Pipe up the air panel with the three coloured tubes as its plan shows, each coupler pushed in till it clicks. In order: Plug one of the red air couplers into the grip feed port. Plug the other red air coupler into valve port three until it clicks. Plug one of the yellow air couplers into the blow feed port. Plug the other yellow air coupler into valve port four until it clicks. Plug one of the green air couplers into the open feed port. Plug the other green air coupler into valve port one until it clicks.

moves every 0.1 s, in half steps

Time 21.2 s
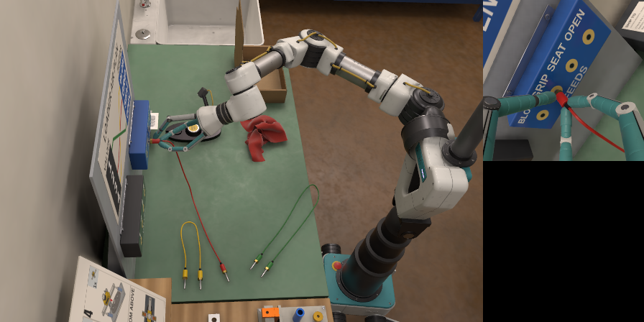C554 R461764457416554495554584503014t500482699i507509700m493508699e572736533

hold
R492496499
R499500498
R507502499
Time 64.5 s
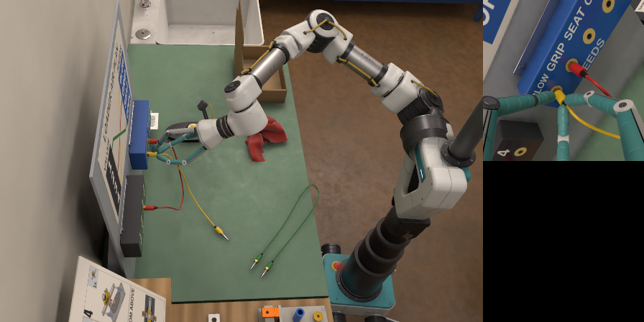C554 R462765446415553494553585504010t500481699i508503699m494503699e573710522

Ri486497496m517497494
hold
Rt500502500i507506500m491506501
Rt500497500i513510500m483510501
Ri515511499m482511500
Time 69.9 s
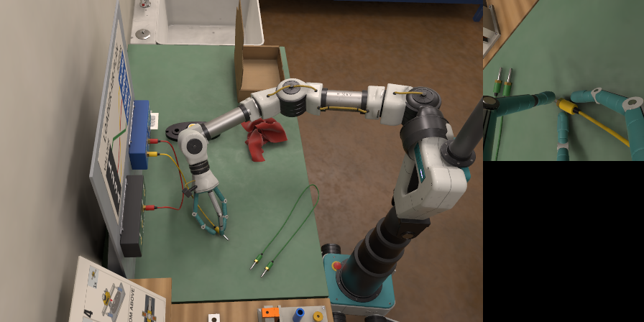C554 R507825417532575442464566566024t500481699i516508699m484508699e562762505

hold
Rm498503501
Ri501503501
hold
Ri487495498m513495498
hold
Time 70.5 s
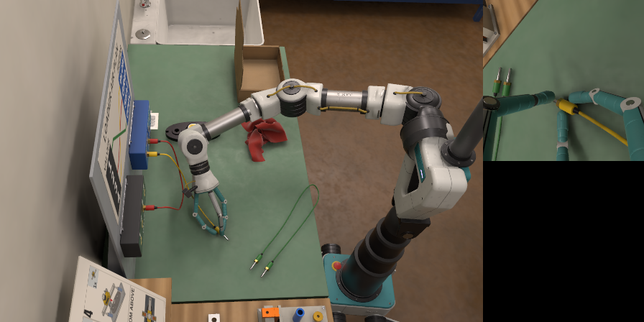C554 R507825417532575442464566566018t500480700i512505698m488505699e562762504

Ri491496499m510496499
Ri493502500m508501499
hold
Ri493503499
hold
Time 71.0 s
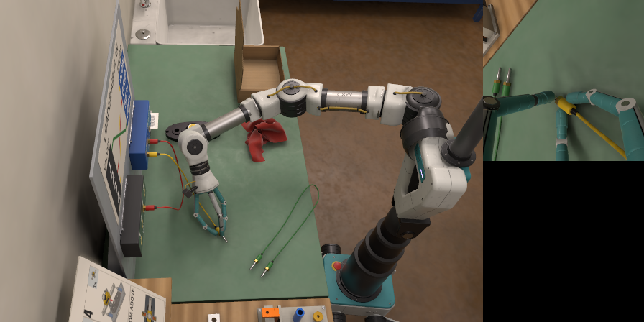C554 R507825417532575442464566566017t500480700i511505699m488504700e562763504

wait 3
Ri483493494m518494494
hold
Ri483494494
Ri483497494m517498494
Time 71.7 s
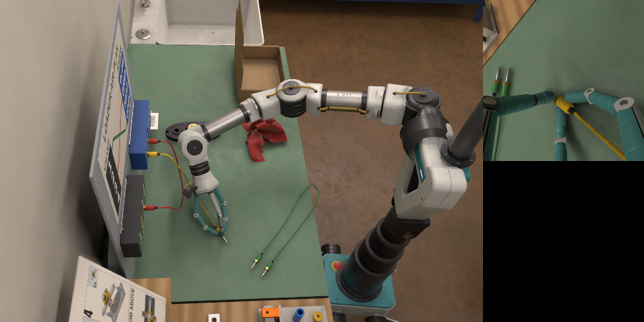C554 R507826417532575442464566566015t500480700i511502699m490501699e562763504

Ri483498495
hold
hold
hold
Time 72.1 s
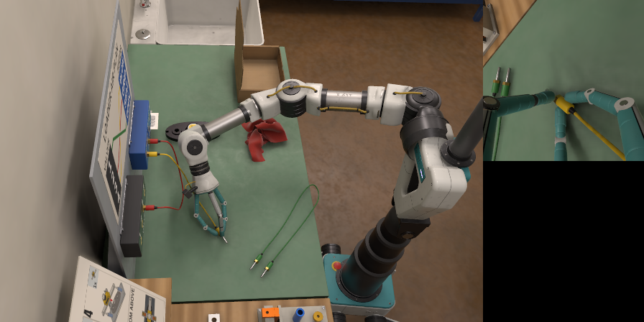C554 R507826417532575442464566566015t500480700i511502699m490501699e562763504

hold
R504476499500506500500
R504454499500512500500
R506424500500522500500
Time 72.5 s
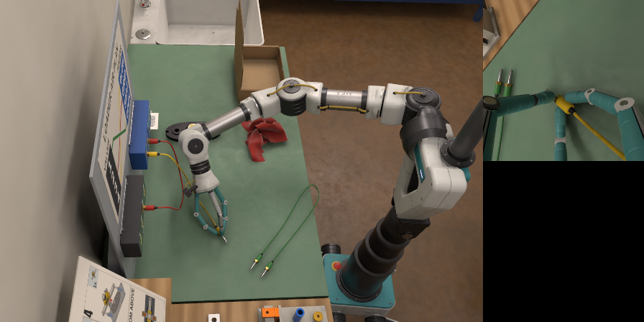C554 R507823417530575441466566567015t500480700i511503699m490501699e562762506

R506408500499530498500e514456565
R503406500499538498500
R504412499497544500500
R504422499497548500500
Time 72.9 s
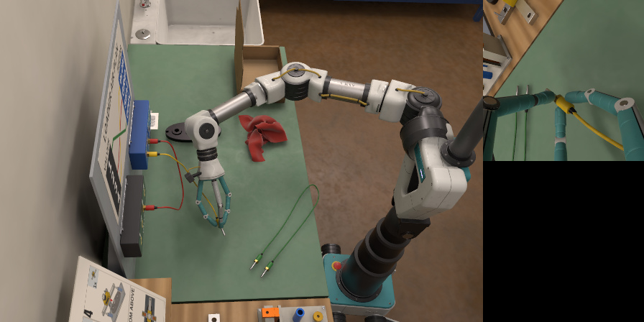C554 R507809417519575436479566572015t500480700i511503699m490501699e565754517

R504424499497550500500
R503428497497550500500
R503428497497550500500
R505428496494550500500
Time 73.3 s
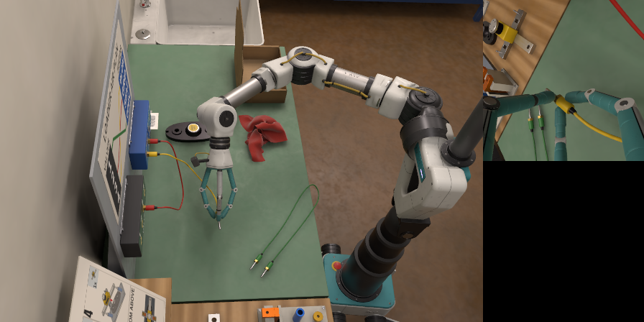C554 R506798417500574433499567574015t500480700i511503699m490501699e569747528

R505428496494550500500
R503430495497550500500
R503432495497548500500e521426527
R502436493498550501500e519414518
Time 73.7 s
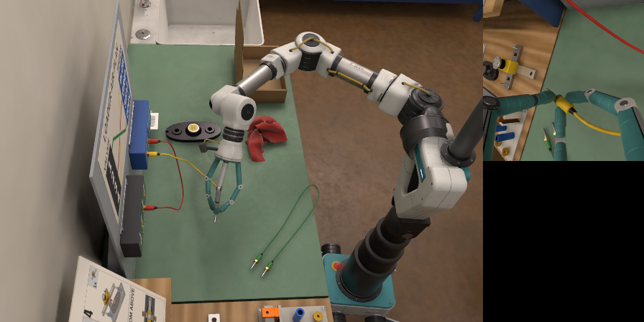C554 R505788417484573433517569571015t500480700i511503699m490501699e573738534

R502440493498550501500e521414511
R501440492498550501500
R501446492498550501500
R499452490498550501500
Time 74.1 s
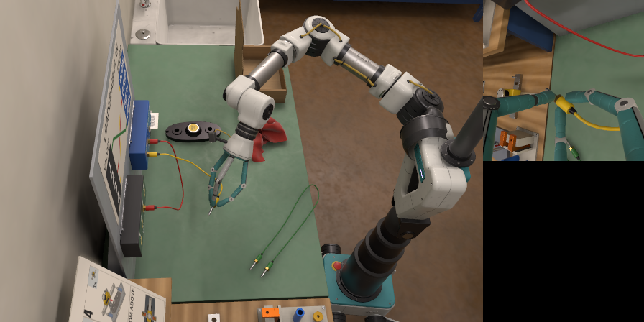C554 R503778416464572440537570561015t500480700i511503699m490501699e576723535

R498456491498550501500
R499456490498550501500
R499456490498552501500
R496456490498552501500
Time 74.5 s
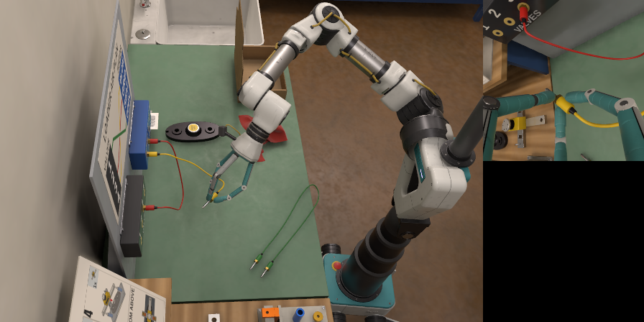C554 R501771416448571452551571548015t500480700i511503699m490501699e578708529

R495458488498552501500
R491462489500550503500e509422431
R482464489500550503500e505430424
R465472488500548503500
